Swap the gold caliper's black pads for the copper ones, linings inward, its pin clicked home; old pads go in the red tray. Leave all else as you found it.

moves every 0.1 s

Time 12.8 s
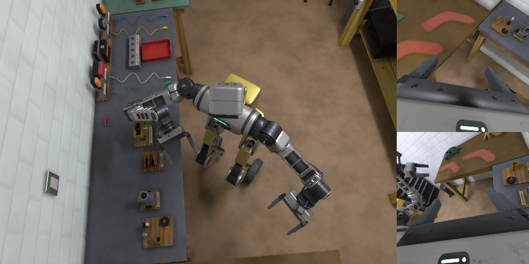C567 R459804349543547423410529467110e390827419 L553818285439567458446503584110e601848334

B500500498
hold
hold
B500500497
B500500489
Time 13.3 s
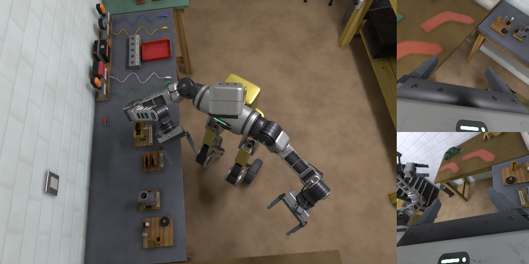C567 R458804349543547423410529468110e390827419 L553818285438567458446503584110e600848334

B500500477
L499500500 B500500466
B500500456
R499500501 L499500500 B500500447
B500500439
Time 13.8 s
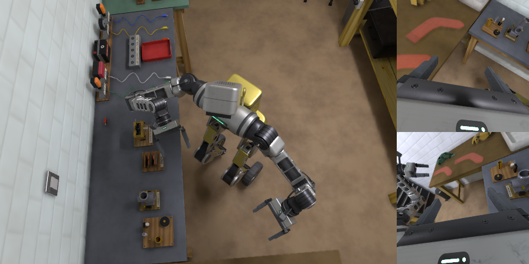C567 R449804357532547417406529480110e391827437 L534818281433567467458503591110e588847323

L499500500 B500500433
B500500428
B500500424
B500500421
B500500421
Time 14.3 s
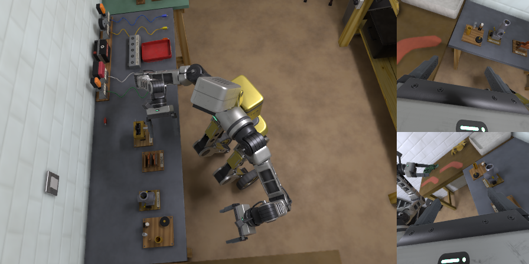C567 R435804377508547412404529507110e401828469 L495818280427567487485503599110e559847306

B500500423
B500500426
B500500430
B500500436
B500500444
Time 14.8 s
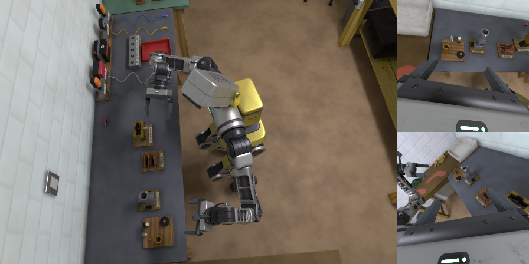C567 R426804400484547413410529532110e418828498 L458818291426567507512503599110e526847298

B500500453
B500500463
R500500499 L501500500 B500500473
B500500484
L501500499
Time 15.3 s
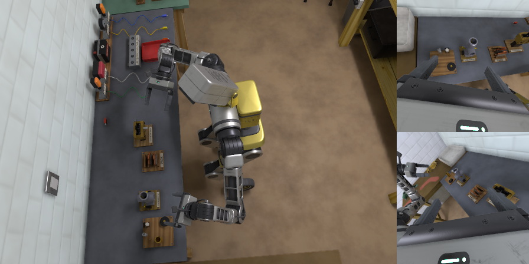C567 R424804411473547416415529543110e429828509 L442818299428567516525503597110e511848297

hold
hold
hold
R496502504501503500500 L493502503e504497499
R492505509503506499500 L484505507e505496498
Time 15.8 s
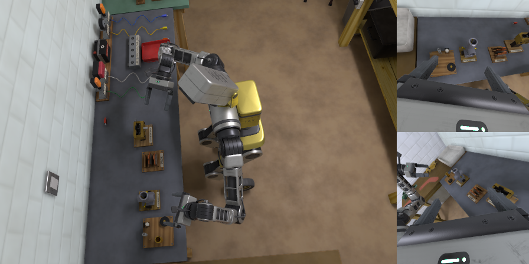C567 R424804412471547417415528545110e429827510 L441819299427567516525503597110e511847297

R486509516506509498500 L474508513500499500500
R481512522508513498500 L465510518
R478514526508516498500 L461511524500498500500
R478515527508516498500 L461512528500497500500
R477515527508516498500 L465512534500497501500
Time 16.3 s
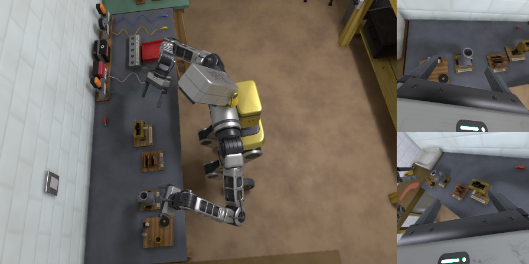C567 R414811424455558432430524567110e433824516 L423824310428568514522503598110e510841294

R477514527508517498500 L469512538500497501500e487486494
R477513527508518499500 L475511542501497501500e483486495
R477514528508517499500 L479510545501496501500e475491498
R478514528508517500500 L483511547501496501500e466502504
R478514528507518500478 L486510549501496501500e457512511
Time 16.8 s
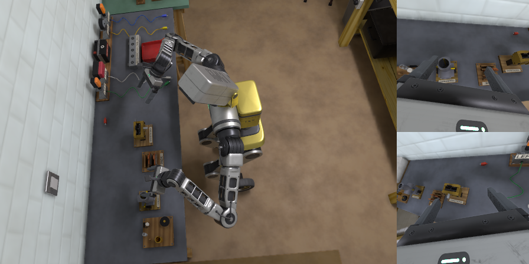C567 R402818439439568459456514589110e436822521 L411831333426567510515502599110e498836293

R479513528507518500500 L490509549501496501500e454517517
R479513528507517501465 L493509549500496501500
R480512527506516502500 L494509550500496500500
R482511524505515502493 L496508550501496500488e453505527
R487508518504511501500 L497508550501496500500e458494522
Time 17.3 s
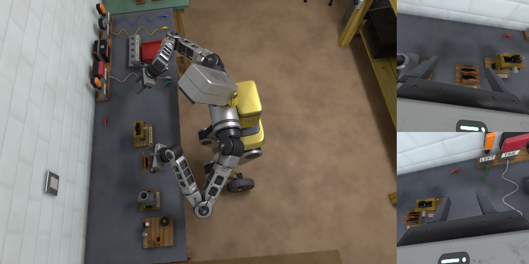C567 R391825453429570488486503599060e438822522 L407836360425566504507501600100e473843306

R492505511503507501500 L499508549500496501489e459484522
R496502505 L499508550500496501500e459480525
R499501501501501500500 L500509550501496500491e459477530
L501509550501496500500e461475534
L501509549501496500494e464474538
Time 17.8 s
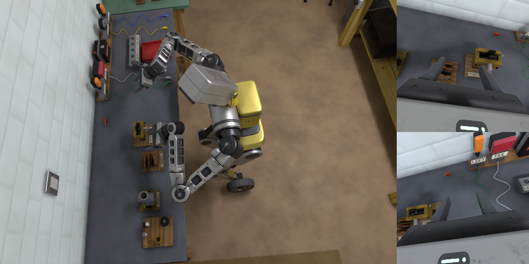C567 R389826457428570495492499600060e438822522 L407840387424565498499501600080e450832321

L501508546501496500500e469473539
L501507540501496500496e476478538
L501505530e484481528
L501503520500499500500e490483519
L500502509500499500500e495489509
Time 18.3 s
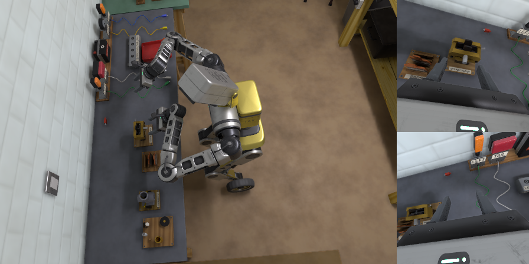C567 R389826456428570495492499600060e438822522 L408843406424565494493500600070e439820339

Le499497502
hold
hold
L496504500500500499487
L491508500500500499466e501497496
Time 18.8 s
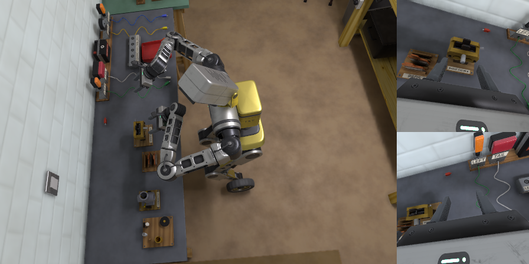C567 R389826456428569495492500600060e438822522 L407844406424565494492500600057e439820339

L487511499e501491493
L486512499500500501490e500487494
Re500501501 L488511499e500491496
L491508499e501495496
Re501498501 L496504499e501496498
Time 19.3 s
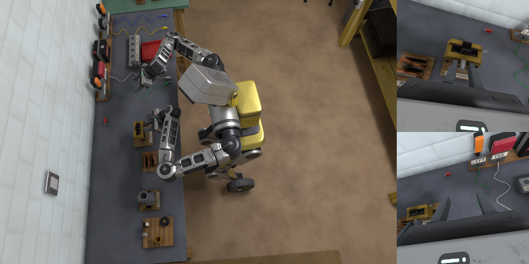C567 R389826456428569495492500600060e438821523 L401850406424565494492500600026e439815337

hold
hold
L500499500500501500475
hold
hold
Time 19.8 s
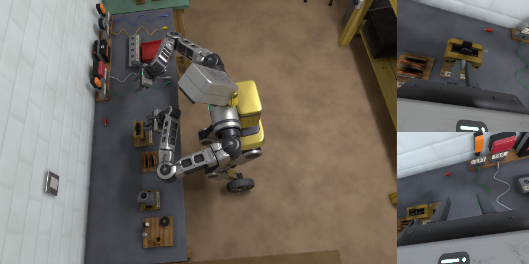C567 R389826456428569495492500600060e438822522 L400850406424565494493500600013e439815337

hold
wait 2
L506500501e499492503
L513500502e498486503
L520500502500500499500e499481505
Re501499502 L524500503e499481506
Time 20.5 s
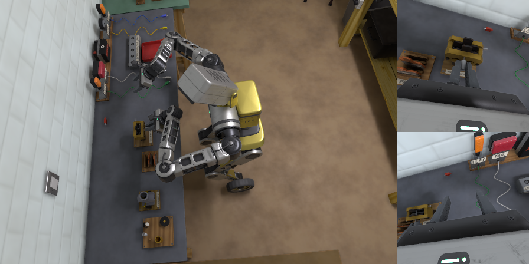C567 R389826456428570495492500600060e437823522 L403850406423564494492500600013e439810338

L525500503e498483506
L525499503e499480509
L520500502e499482507
L515500501e500483508
L509499501e500488505
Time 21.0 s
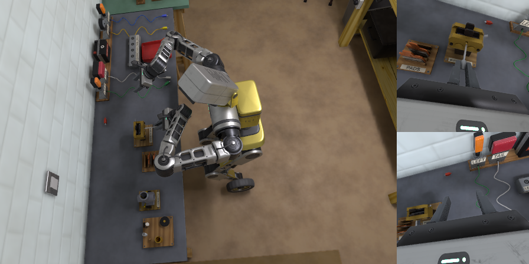C567 R389826456428569495492500600060e438822522 L415850407424565494493500600013e438800342

Le500496502
L500500500
hold
L499500499
L498498493
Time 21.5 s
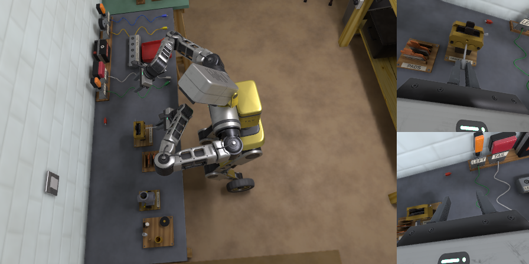C567 R389826456428569495492500600060e438822522 L415850407424565494493500600013e438799342

L496495485500501500500
L493490474500502500500
R500500499500500500497 L490487464500502500500
R501501491 L489486458500503500500
R502503481500500500497e488498486 L489485455500503500500e538493448
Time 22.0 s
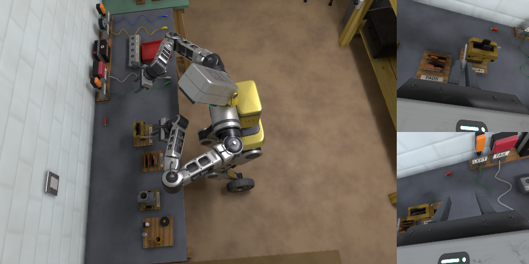C567 R389827454428569494492500600054e437822521 L410844390424565498497500600013e448797323

R504505468500500501500e481489478 L491485453500503499500e544495450
R506507457500500501495e477481471 L494485453500503499500e549499453
R507508450500500501500e475476463 L498486453e550504459
R507508448499500501495e477473458 L501486453500502500500e554506463
R507508448499500501500e480471455 L505487453500503500500e558508469
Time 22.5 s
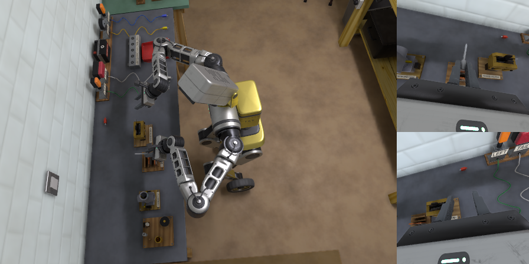C567 R392831429427568494492500600044e425812504 L408836364425566502502500600013e474797298

R507508448500500501496e484471453 L510487453500503499500
R506510451500500501500e488480452 L514488453499502499500
R504513456500500501495e492487457 L516488454499502499500
R501519468e495497470 L517489455500502499500
R499524480499499501500e497507483 L517489455500502499500
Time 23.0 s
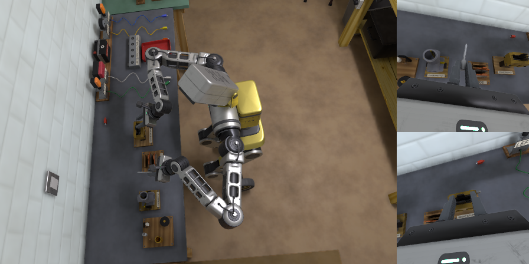C567 R393838407426567495493500600035e418802481 L416830339426567505506500600013e506805288

R498524491 L516490459499503499500
R497518497 L515492463
R498510500 L511493472500501499500
R499503501500500500497 L507496482500501499500
R500500501 L503498492
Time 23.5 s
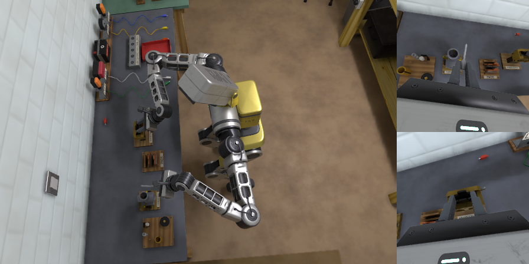C567 R392845406425566494492500600032e418806479 L422826324427568507510500600013e522812289

hold
hold
hold
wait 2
R500500500500500500468
hold
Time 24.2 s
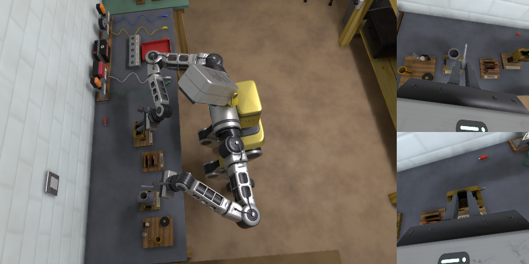C567 R393845406425566494492500600021e418806479 L422826324427568507510500600013e523813289

hold
hold
R500495500
R500487500
R500476500
R500467500
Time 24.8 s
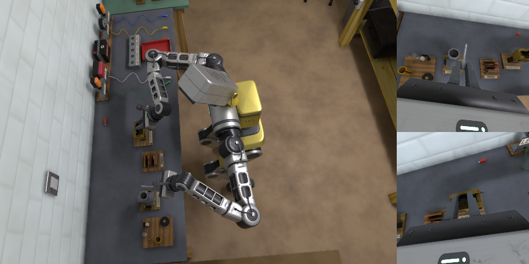C567 R393838406425566494492500600021e418804479 L422826324427568507510500600013e523813289

R500465508
R500469522500500498500
R500478537500500497500
R500490547501500497500
R500498552501500497500e516502552
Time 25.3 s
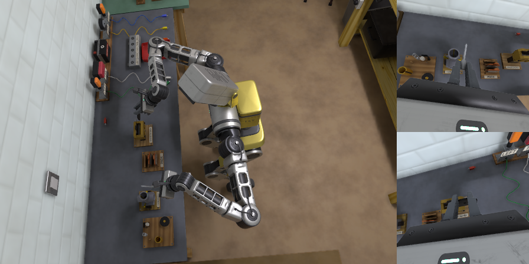C567 R393826423428569494492500600021e422799494 L422826324427568507510500600013e523813289

R500502554501501496500e521503555
R500503554500501496500
R500504553500500496500
R500504553501500496500
R500503553501500496500
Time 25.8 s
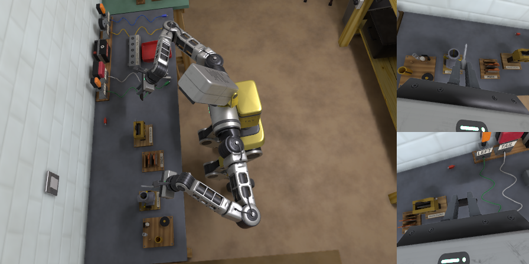C567 R393828452434575495492500600021e437803522 L422826324427568507510500600013e523813289

R500503553501500496500
R500503554500501496500
R500503554500501496500
R500504554501501496500
R500503554501500496500
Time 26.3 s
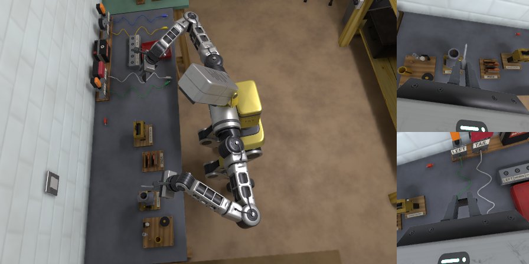C567 R394830481439579496493500600021e462808540 L422826324427568507510500600013e523813289

R500503553501500496500
R500503553501500496500
R500503554501500497500
R500504554500501497500
R501505553500501496500
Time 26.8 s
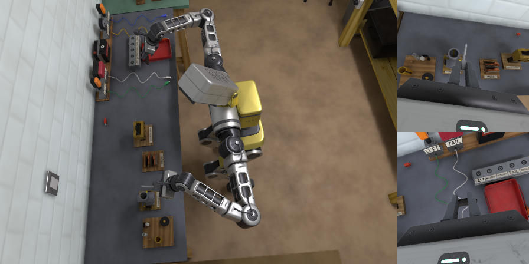C567 R394832510445583496493500600021e482810546 L422826324427568507510500600013e523813289

R500506553501500496500e518503503
R500508553501500496500e514504502
R501511552501500496500e510503502
R501516550501500496500e508501501
R500525543501500496500e506500501
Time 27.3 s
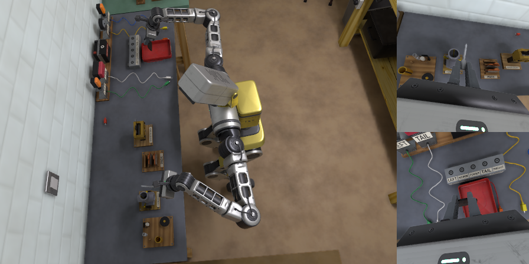C567 R395839538452588497493500600021e490811547 L422826324427568507510500600013e522813289

R500537531501500496500e505500501
R501544518501500497500e504500501
R501543507500501498500e503500501
R501536501500501498500
R500527499
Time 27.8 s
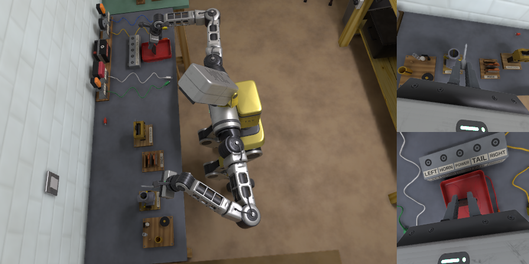C567 R395860545456590497494500600021e492811547 L422826324427568507510500600013e523813289

R495520499
R489517498
R487518498
R489521499
R494515500
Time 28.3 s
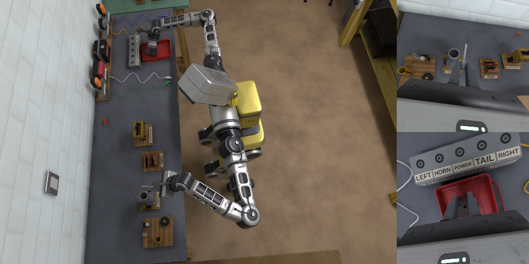C567 R390869544456590497494500600022e486811546 L422826324427568507510500600013e523813289

hold
R500502500
hold
hold
R500500500
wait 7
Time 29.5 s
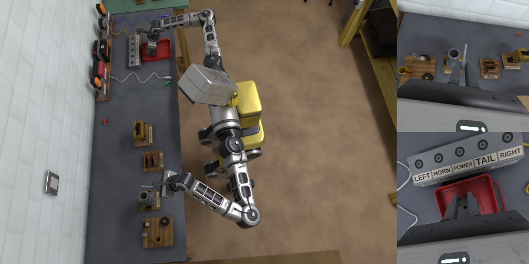C567 R389869544456590497494500600021e485811546 L422826324427568507510500600013e522813289

R500500500500500500515
hold
hold
hold
R500498500
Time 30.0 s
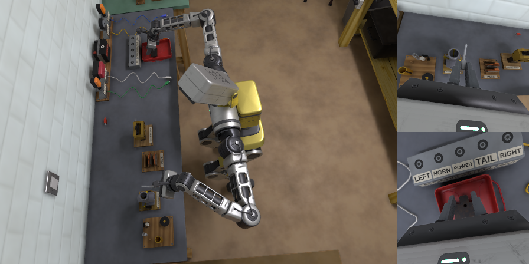C567 R389869544456590497494500600036e485811546 L422826324427568507510500600013e522813289

R500491500500499501500
R500480500500499502500
R499465500500500503500
R499455497499500503503
R499453486499500504500
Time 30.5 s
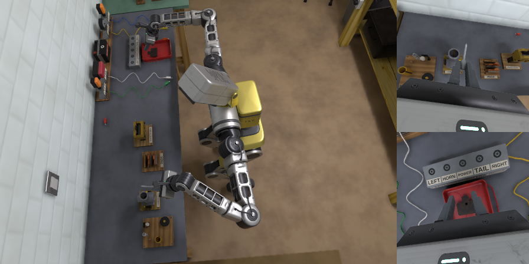C567 R389855544453588497493500600039e487811546 L422826324427568507510500600013e522813289

R500456474500500504500
R500466462500500504500
R500477453499500505500
R500486447499500505500
R501490446500500504500
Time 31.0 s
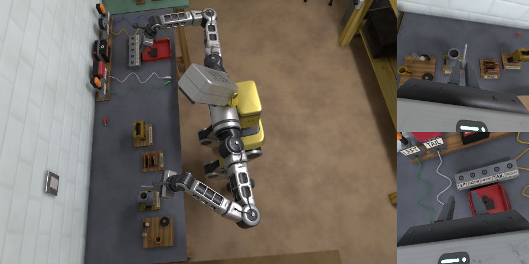C567 R389839523445584496493500600039e486810546 L422826324427568507510500600013e522813289

R501494445500499504500
R501496445499499504500
R501498445499500503500
R501499445499500503500
R501499445499500504500
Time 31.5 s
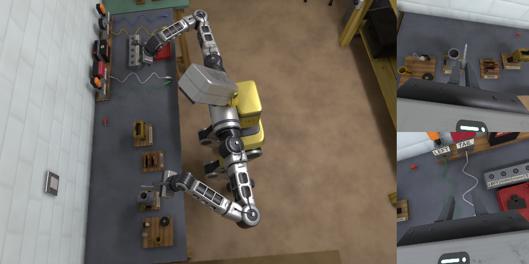C567 R389837493440580496493500600039e472810544 L422826324427568507510500600013e522813289

R501498446499500504500e461496486 Le500500499
R501498446499500504500e458495481
R501498445500500504500e454496476
R501499445500499503500e453496470
R501499445499499503500e455493465
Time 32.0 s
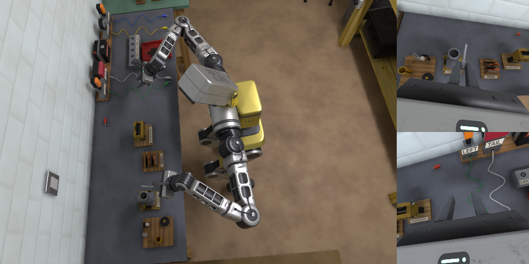C567 R389836463434575495492500600039e449808533 L422826324427568507510500600013e522813289

R501499446499500504500e457495461
R501498446500500504500
R501499445500500503500
R502498445499500503500
R502498445499500504500
